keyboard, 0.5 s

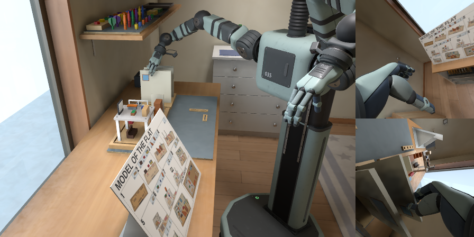R -150 508 1533, -44 89 8, -15 1 -99, 1, tips 13 31 104, 20 45 106, 5 45 105, -8 34 49. L 282 297 596, 0 100 0, 87 0 50, 81, tips 13 10 103, 18 -89 104, 3 -89 105, -11 -90 102. Base. Camera 1458, -1 46 89, 100 1 0

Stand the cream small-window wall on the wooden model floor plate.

R> r15 w1 x1 ring -1 1 -1
